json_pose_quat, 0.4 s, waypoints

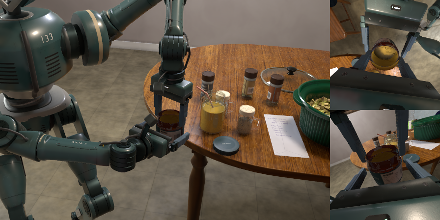R 414 303 103, -43 88 -18, 90 44 0, 110. L 414 308 147, 0 0 -100, -92 -38 0, 74. Camera 1099 -129 674, -72 44 -53, 51 86 3
{"right": {"position": [0.414, 0.303, 0.103], "rotation": [0.544, -0.407, -0.652, -0.337], "gripper": 0.110}, "left": {"position": [0.414, 0.308, 0.147], "rotation": [0.001, 0.831, -0.556, -0.002], "gripper": 0.074}}

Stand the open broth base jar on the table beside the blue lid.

{"right": {"position": [0.434, 0.261, 0.103]}, "left": {"position": [0.420, 0.369, 0.145], "gripper": 0.064}}
